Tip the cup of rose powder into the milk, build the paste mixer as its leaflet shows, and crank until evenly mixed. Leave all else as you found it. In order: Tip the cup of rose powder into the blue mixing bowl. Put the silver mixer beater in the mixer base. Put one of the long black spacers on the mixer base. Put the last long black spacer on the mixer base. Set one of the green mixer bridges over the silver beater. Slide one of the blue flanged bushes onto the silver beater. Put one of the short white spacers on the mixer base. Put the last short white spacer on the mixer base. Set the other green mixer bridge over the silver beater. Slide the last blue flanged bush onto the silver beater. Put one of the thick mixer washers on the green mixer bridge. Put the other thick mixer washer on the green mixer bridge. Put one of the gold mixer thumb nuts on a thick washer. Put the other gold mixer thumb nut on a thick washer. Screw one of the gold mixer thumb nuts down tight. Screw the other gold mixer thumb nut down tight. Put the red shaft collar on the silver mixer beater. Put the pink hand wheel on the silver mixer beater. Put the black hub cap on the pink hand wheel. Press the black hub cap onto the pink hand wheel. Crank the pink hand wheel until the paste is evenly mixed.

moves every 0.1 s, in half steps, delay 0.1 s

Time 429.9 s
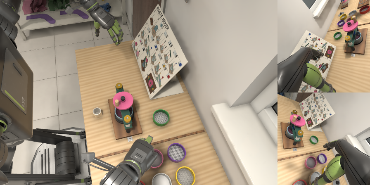C558 R501660290503600506551493586096t515488623i524606624m506606625r490540566l478539559e440616209 L466660426507600498414507550096t515512623i521395625m504394626r488393622l472396602e372612466

hold
hold
hold
hold
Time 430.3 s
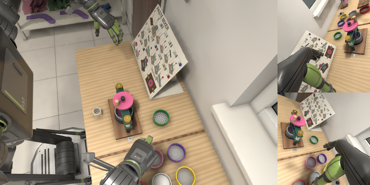C558 R501660290503600506551493586096t515488623i524606624m506606625r490540566l478539559e440616209 L466660426507600498414507550096t515512623i521395625m504394626r488393622l472396602e372612466

hold
hold
hold
hold
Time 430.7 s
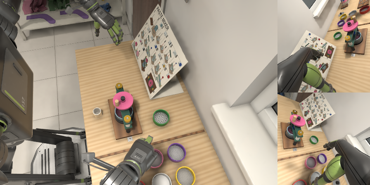C558 R501660290503600506551493586096t515488623i524606624m506606625r490540566l478539559e440616209 L466660426507600498414507550096t515512623i521395625m504394626r488393622l472396602e372612466

hold
hold
hold
hold
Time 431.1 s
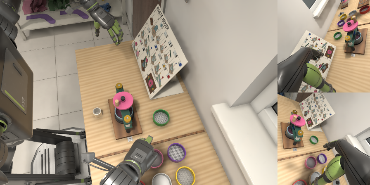C558 R501660290503600506551493586096t515488623i524606624m506606625r490540566l478539559e440616209 L466660426507600498414507550096t515512623i521395625m504394626r488393622l472396602e372612466

hold
hold
hold
hold
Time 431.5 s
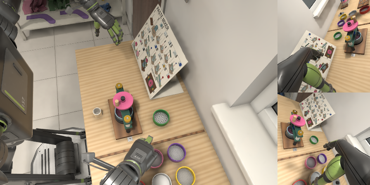C558 R501660290503600506551493586096t515488623i524606624m506606625r490540566l478539559e440616209 L466660426507600498414507550096t515512623i521395625m504394626r488393622l472396602e372612466

hold
hold
hold
hold
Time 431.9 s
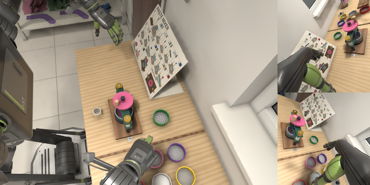C558 R501660290503600506551493586096t515488623i524606624m506606625r490540566l478539559e440616209 L466660426507600498414507550096t515512623i521395625m504394626r488393622l472396602e372612466

hold
hold
hold
hold
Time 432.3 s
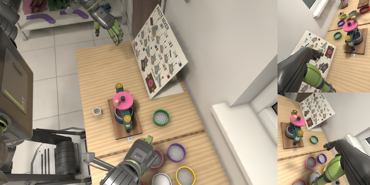C558 R501660290503600506551493586096t515488623i524606624m506606625r490540566l478539559e440616209 L466660426507600498414507550096t515512623i521395625m504394626r488393622l472396602e372612466

hold
hold
hold
hold
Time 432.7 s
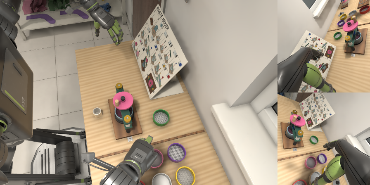C558 R501660290503600506551493586096t515488623i524606624m506606625r490540566l478539559e440616209 L466660426507600498414507550096t515512623i521395625m504394626r488393622l472396602e372612466

hold
hold
hold
hold
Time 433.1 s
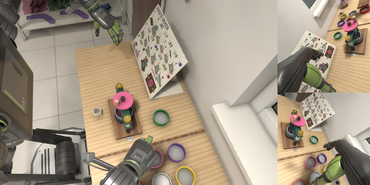C558 R501660290503600506551493586096t515488623i524606624m506606625r490540566l478539559e440616209 L466660426507600498414507550096t515512623i521395625m504394626r488393622l472396602e372612466

hold
hold
hold
hold
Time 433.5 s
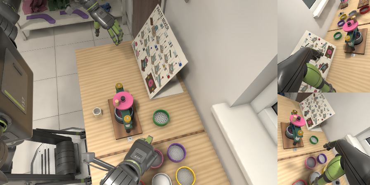C558 R501660290503600506551493586096t515488623i524606624m506606625r490540566l478539559e440616209 L466660426507600498414507550096t515512623i521395625m504394626r488393622l472396602e372612466

hold
hold
hold
hold
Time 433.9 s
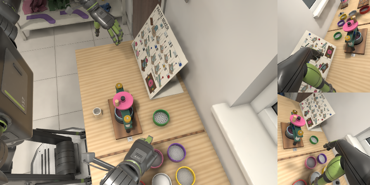C558 R501660290503600506551493586096t515488623i524606624m506606625r490540566l478539559e440616209 L466660426507600498414507550096t515512623i521395625m504394626r488393622l472396602e372612466

hold
hold
hold
hold
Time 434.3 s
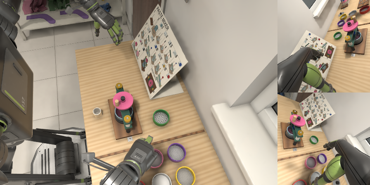C558 R501660290503600506551493586096t515488623i524606624m506606625r490540566l478539559e440616209 L466660426507600498414507550096t515512623i521395625m504394626r488393622l472396602e372612466

hold
hold
hold
hold
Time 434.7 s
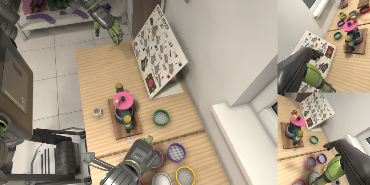C558 R501660290503600506551493586096t515488623i524606624m506606625r490540566l478539559e440616209 L466660426507600498414507550096t515512623i521395625m504394626r488393622l472396602e372612466

hold
hold
hold
hold
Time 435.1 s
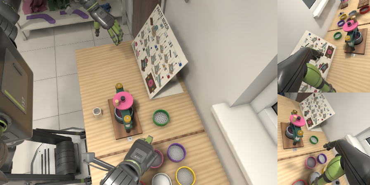C558 R501660290503600506551493586096t515488623i524606624m506606625r490540566l478539559e440616209 L466660426507600498414507550096t515512623i521395625m504394626r488393622l472396602e372612466

hold
hold
hold
hold
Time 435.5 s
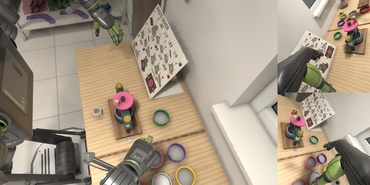C558 R501660290503600506551493586096t515488623i524606624m506606625r490540566l478539559e440616209 L466660426507600498414507550096t515512623i521395625m504394626r488393622l472396602e372612466

hold
hold
hold
hold
